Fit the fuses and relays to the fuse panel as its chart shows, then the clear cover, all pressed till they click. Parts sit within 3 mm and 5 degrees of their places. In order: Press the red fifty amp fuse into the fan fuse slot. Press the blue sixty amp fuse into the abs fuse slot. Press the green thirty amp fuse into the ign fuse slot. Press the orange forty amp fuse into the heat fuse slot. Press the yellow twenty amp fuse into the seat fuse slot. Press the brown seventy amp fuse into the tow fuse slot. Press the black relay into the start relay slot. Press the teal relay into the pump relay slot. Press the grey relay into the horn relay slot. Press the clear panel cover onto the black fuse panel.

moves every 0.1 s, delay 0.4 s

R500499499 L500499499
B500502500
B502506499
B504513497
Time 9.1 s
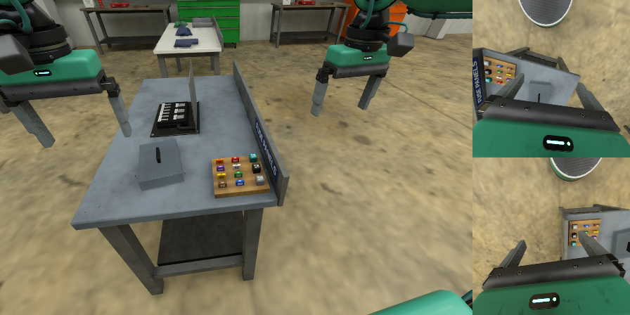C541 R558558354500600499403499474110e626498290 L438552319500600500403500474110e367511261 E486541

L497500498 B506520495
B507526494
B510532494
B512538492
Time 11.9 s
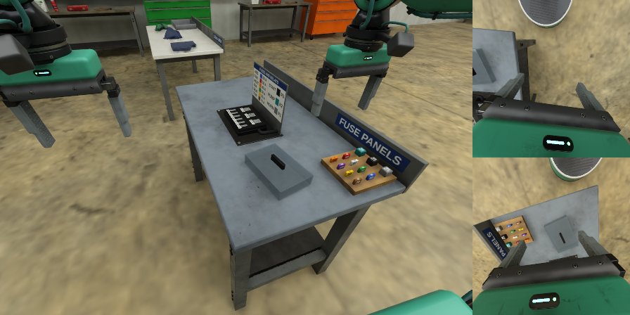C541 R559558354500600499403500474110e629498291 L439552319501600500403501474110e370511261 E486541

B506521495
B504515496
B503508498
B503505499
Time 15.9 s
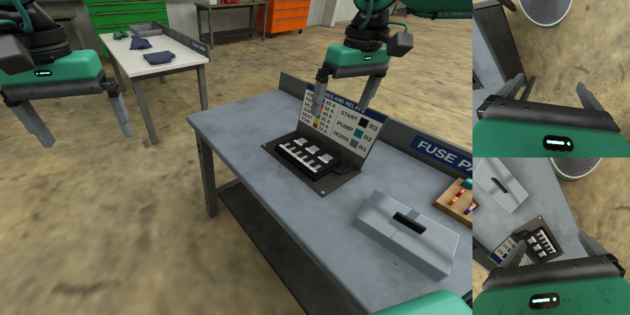C541 R559558354500600499403499474110e627497287 L439552319500600500403500474110e368511257 E486541

hold
hold
hold
hold
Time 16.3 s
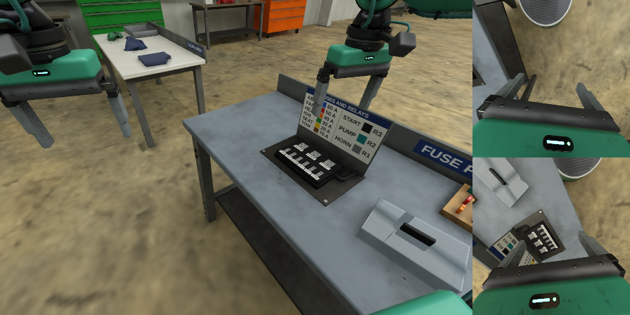C541 R559558353500600499403499474110e627498288 L439552318500600500403500474110e367510259 E486541

hold
hold
hold
hold
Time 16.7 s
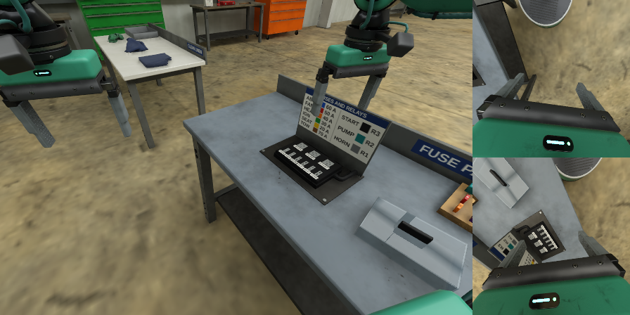C541 R558558354500600499403499474110e626498290 L438552319500600500403500474110e367511261 E486541

hold
E488499
E462497
E428494
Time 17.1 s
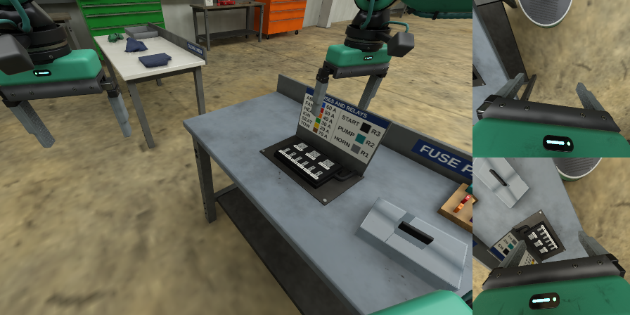C541 R558558354500600499403499474110e626498290 L438552319500600500403500474110e367511261 E486541

E396492
E377490
E375490
E391491
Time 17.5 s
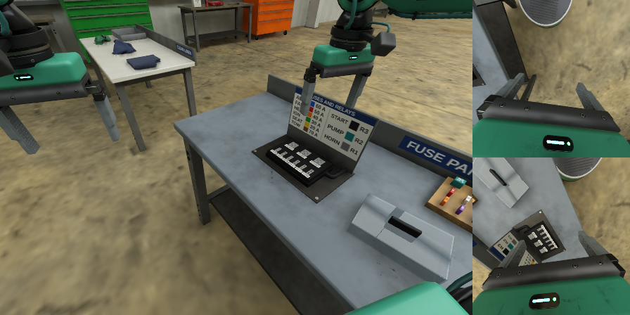C540 R548558358500600499406499467110e621498300 L431552314500600500406500467110e365511250 E481540

E424494
hold
hold
hold
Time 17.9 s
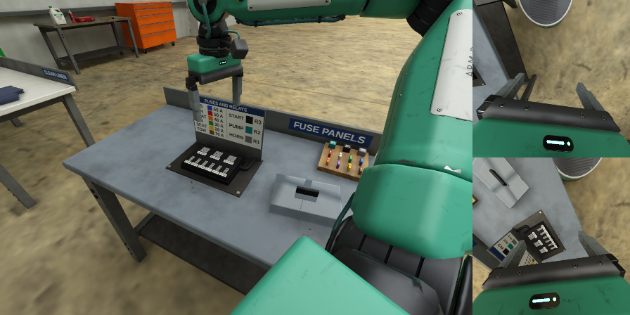C538 R481559364500600499432499427110e573499346 L398553270500600500432500427110e369512183 E453538

hold
hold
hold
hold
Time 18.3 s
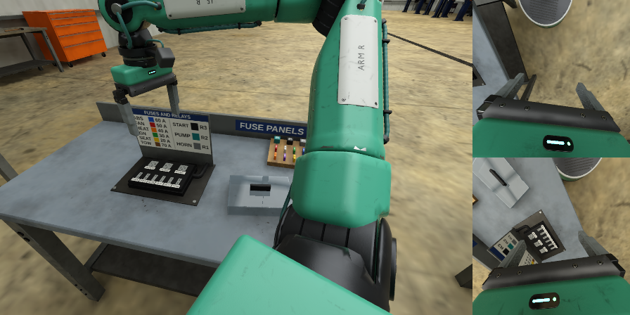C537 R454559357500600499448499415110e548499358 L392553249500600500448500415110e380512158 E442537

R501499499
R502498501500501500500
R504497505501502501500
R506495510502503501500
R509493514502505501500e508498497
R512492518502506502500e511498495
R515491522503507502500e514499495
R518491526503509502500e516501496
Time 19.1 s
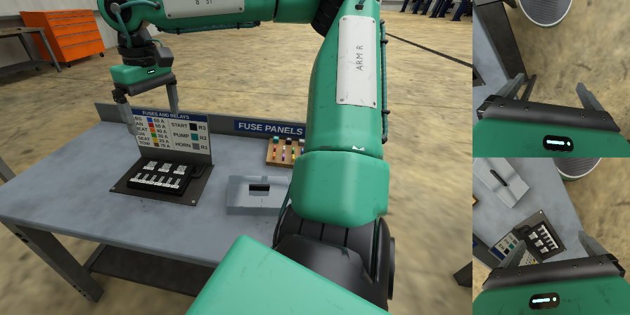C537 R454559358500600499447500415110e548499358 L392553248500600500448500414110e381512157 E442537

R522489529503510503500e519501495
R525489532503511503500e521503495
R529489534504512503500e522504494
R533490536504513503500e524506494
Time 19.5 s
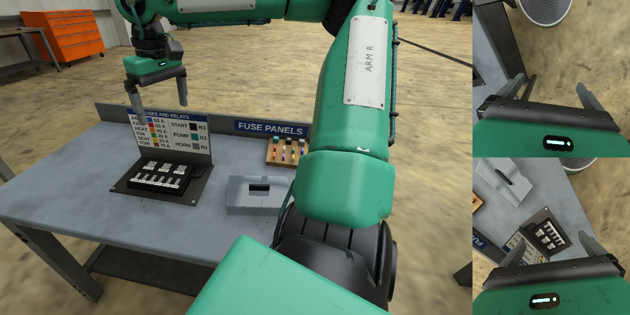C537 R458557364498600502442500419110e553499357 L392553248500600500448500414110e381512157 E442537

R536491537503513504500e526508494
R540493538503514504500e527510494
R543495537503515504500e526512494
R545499536502515503500e526515494
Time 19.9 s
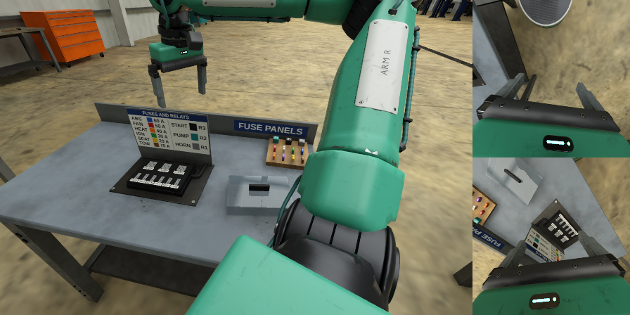C537 R468552379494600507429501430110e563501354 L392553248500600500448500414110e381512157 E442537

R548502536501515503500e525517495
R550506535500515503500e525519495
R551509533500515504500
R550514531499515503500
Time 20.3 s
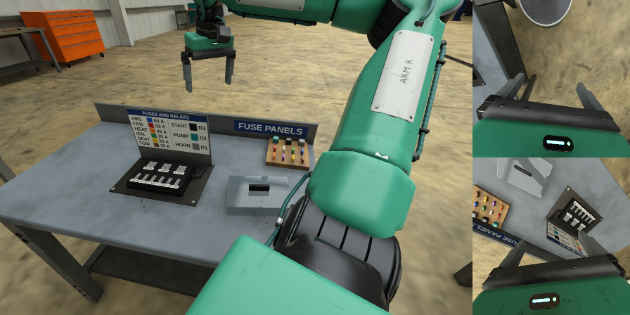C537 R484550395490599512416499446110e575506352 L391553248500600500448500414110e380512157 E442537

R548518528499515502500e520525499
R546523525498514502500e519528500
R544527523497513502500e517530501
R541530521497513501500e513529502
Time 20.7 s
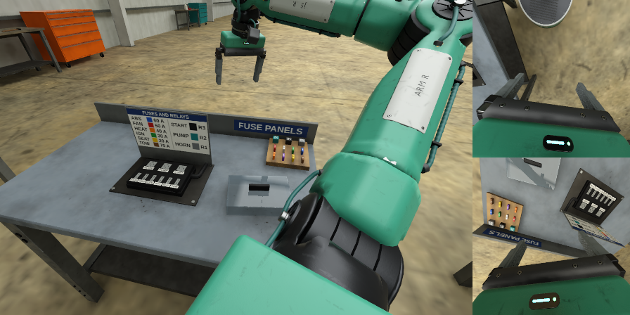C537 R501552409488598514408495462110e586515350 L391553248500600501448500414110e380512157 E442537

R536532519497512501500e510530504
R531534516496510500500e507531506
R527535514496509500500e505529506
R523534512496508500500e502527507
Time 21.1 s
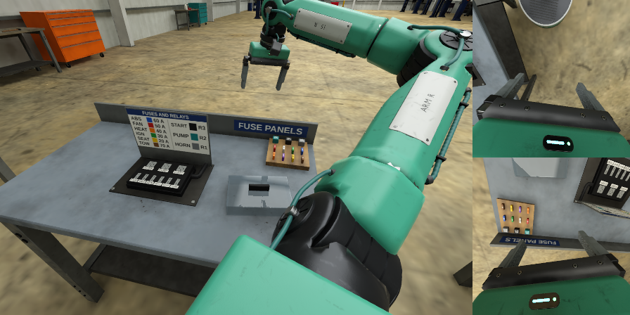C537 R522562422487598514402489484110e595526349 L391553248500600500448500414110e380512157 E442537

R519533511496508499500e500526507
R514533510496507498500e497527509
R511531509497505498500e495524510
R508529508497505498500e494520509
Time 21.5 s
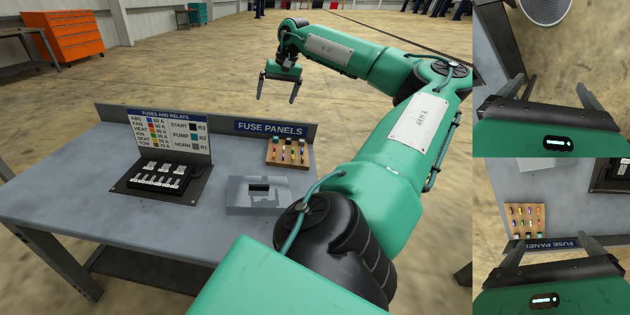C537 R535577430488599510401488500110e598538351 L391553248500600501448500414110e380512157 E442537

R506526506497504498500e493517509
R504523506498504498500e492517510
R502520505498503497500e491515510
R501518505498502497500e491513509
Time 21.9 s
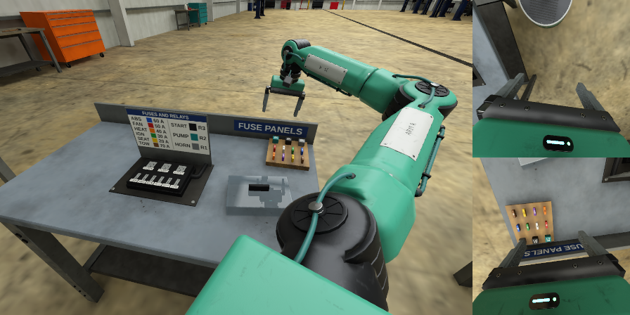C537 R541589434490599506401489509110e598549354 L391553248500600501448500414110e380512157 E442537

R500515505499502497500e492509507
R500512504499502498500e493509507
R500510503499502498500e493508506
R499508503500501498500e494506506
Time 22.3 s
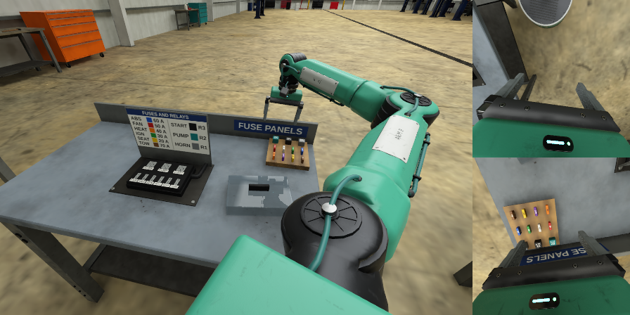C537 R543601438493600502402493516110e595555357 L391553248500600501448500414110e380512157 E442537

R500507502500501498500e494504506
R499504502500501498500e494503505
R499503501e496502504
R499501500e496501504
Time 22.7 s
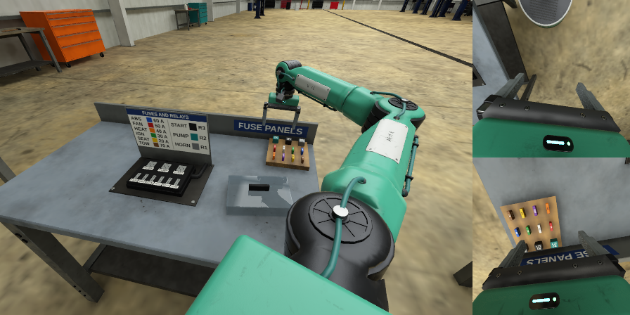C537 R543607440497600500402497519110e592559359 L391553248500600500448500414110e380512157 E442537

Re498500502
R501499499
hold
hold
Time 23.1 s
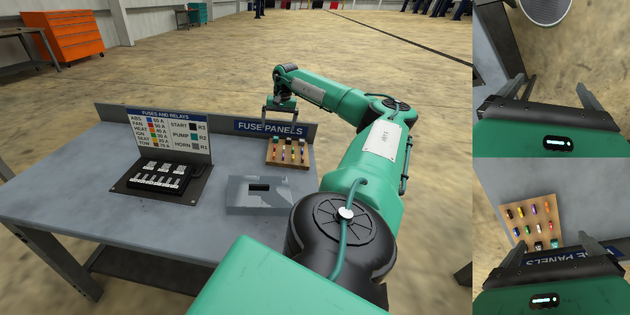C537 R543610441500600500402500520110e591560361 L391553248500600500448500414110e380512157 E442537

hold
hold
hold
R500497497
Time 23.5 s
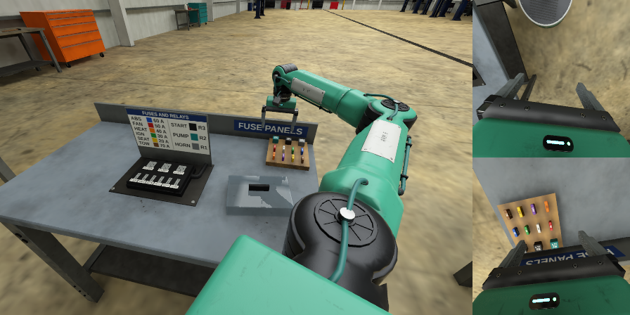C537 R543610442500600500402500520110e590560361 L391553248500600500448500414110e380512157 E442537

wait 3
R501508499500500500460
R501517499500500499460
R501523500500499499460
R501523500500499500460
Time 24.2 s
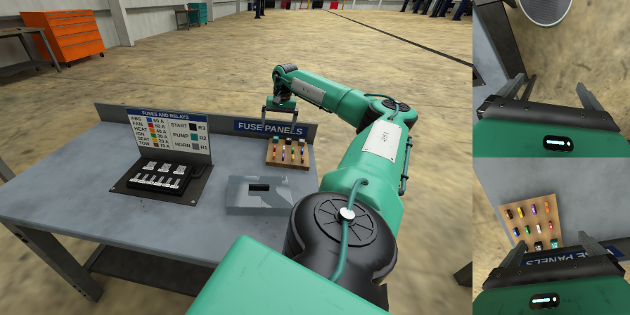C537 R543610441500600500402500520110e591560361 L391553248500600500448500414110e380512157 E442537

R501523499500500500460
R502522499500500500478
R501522500
R501522500
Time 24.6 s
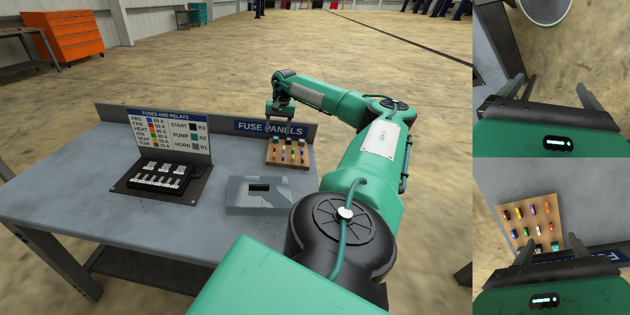C537 R543616442501600500402501519069e590560361 L391553248500600500448500414110e380512157 E442537

R500522499
R500520499
R501516499
R501512499
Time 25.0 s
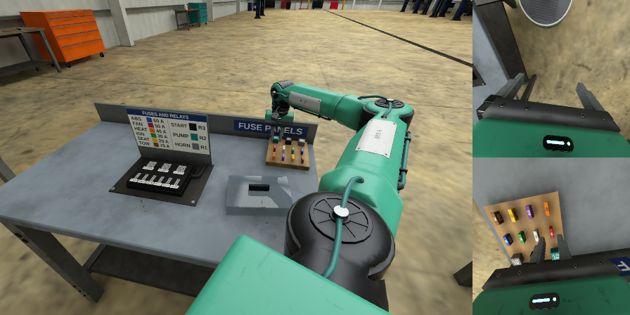C537 R543626442501600500402501519025e590560361 L391553248500600500448500414110e380512157 E442537

R500506499
hold
hold
R500498498500500500475
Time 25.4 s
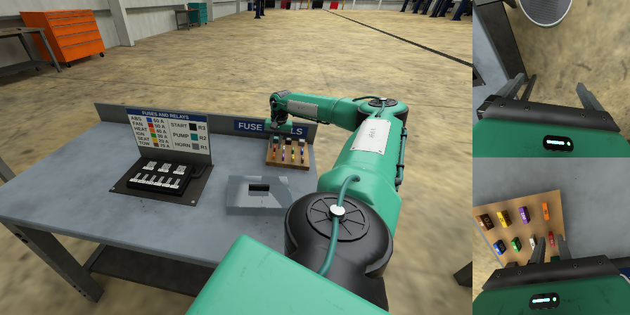C537 R544635442501600500402501519025e588560362 L391553248500600500448500414110e380512157 E442537

hold
hold
R501498499
hold
